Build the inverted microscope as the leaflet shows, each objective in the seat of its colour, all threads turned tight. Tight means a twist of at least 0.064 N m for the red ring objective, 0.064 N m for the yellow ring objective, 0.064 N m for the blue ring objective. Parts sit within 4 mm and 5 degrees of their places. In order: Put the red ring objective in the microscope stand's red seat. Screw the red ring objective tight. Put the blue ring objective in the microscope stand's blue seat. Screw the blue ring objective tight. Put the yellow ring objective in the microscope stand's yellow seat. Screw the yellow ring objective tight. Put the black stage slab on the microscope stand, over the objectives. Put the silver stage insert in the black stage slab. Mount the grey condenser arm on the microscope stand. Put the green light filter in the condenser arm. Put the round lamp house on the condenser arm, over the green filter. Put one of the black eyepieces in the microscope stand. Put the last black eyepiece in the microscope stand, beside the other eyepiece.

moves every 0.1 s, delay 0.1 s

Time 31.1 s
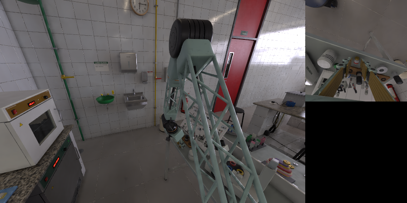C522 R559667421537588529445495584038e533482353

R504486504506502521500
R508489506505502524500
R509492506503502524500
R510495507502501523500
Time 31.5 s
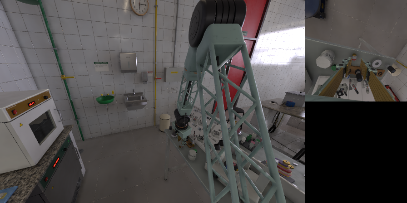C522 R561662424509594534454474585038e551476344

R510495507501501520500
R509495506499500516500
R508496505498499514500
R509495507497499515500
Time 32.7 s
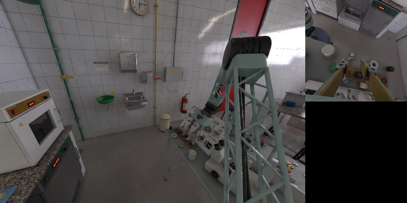C522 R576654432448584485453487587038e589500366

R502506502487491499500
R498509500492494498500
R495508499496497499500
R496507499
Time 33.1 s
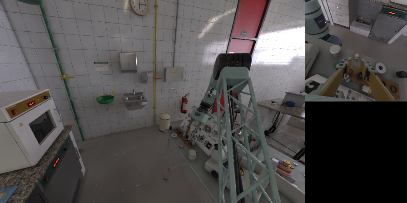C522 R576657432452582468445500583038e588510375

R497503499
hold
hold
hold
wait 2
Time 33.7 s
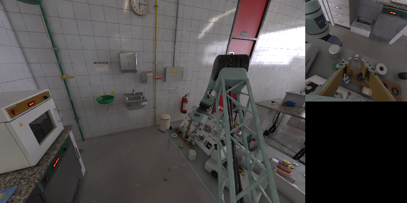C522 R576658432452582468445500583038e588510376

hold
R498504499
R495508497500501500500
R490514495500502500500
R487519494
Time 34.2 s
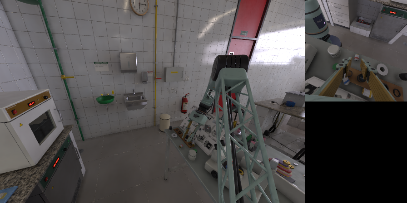C522 R573661431451582469446500584038e587511376

R485523493500502500500
R486523492
R489518493501501500500
R492512496501501499500
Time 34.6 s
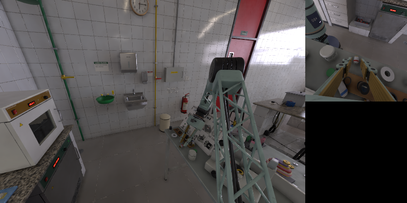C522 R567671428451582470448500585038e586513379

R495506497
R498504499
hold
hold
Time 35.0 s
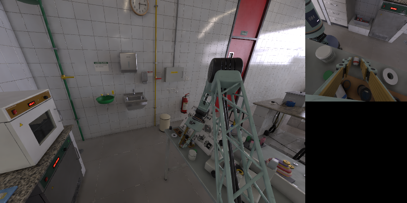C522 R566673427451582470448500585038e585513379

R500500500500500500476
hold
hold
hold
hold
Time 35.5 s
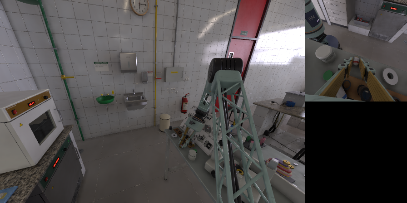C522 R566673427451582470448500585023e585513379

hold
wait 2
R501496501
R501491501499500498500
R502486502497500493500
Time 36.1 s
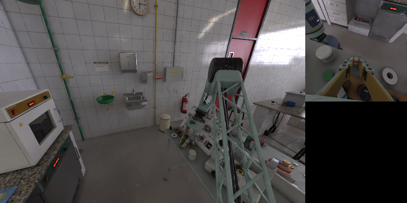C522 R566671427452582470448501586023e584512378

R501483503495500487500
R499483502493501480500
R497484501492501474500
R497487501493502470500
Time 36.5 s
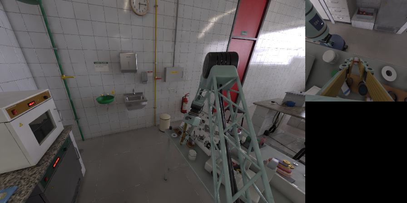C522 R566664428474589463454522586023e571506376

R498490502495503467500
R498494501498503466500
R498497501500503467500
R500498501503503467500
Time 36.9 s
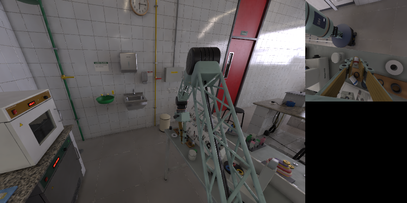C522 R566661428515591461475542587023e550503376

R500499501507503468500
R499500501510501469500
R498501502512500470500
R494503503514498472500
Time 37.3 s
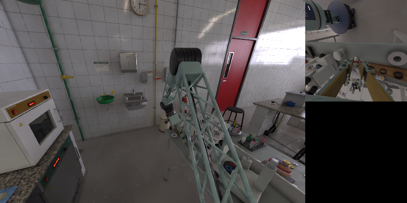C522 R566661429553580472497535594023e531504376

R490506504516496475500
R486510505518494478500
R484513506518493482500
R485515505514493488500
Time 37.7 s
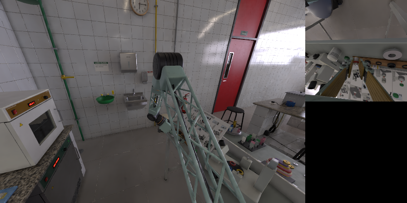C522 R561664431576565492499513599023e516508377

R489516504510494493500
R494516502506496497500
R497513501503499499500
R499508500
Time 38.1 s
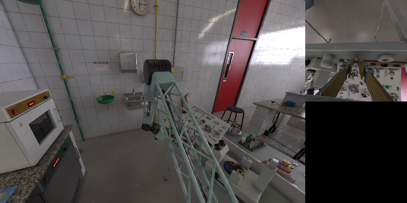C522 R557671432582556507492499600023e504516380

R500504500500500501500
hold
hold
hold
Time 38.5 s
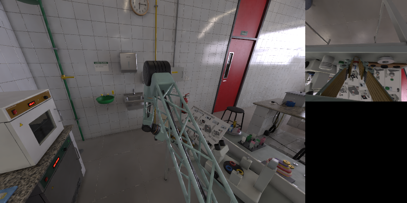C522 R557672432582557507492499600023e504516380

R500500500500500500519
hold
hold
hold
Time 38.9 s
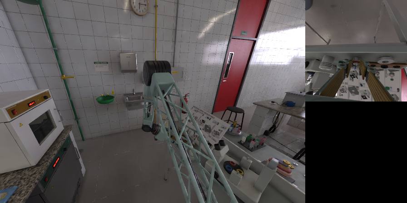C522 R557672432582557507492499600042e504516380

hold
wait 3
R498496500
R495491499
R493485499499501502500
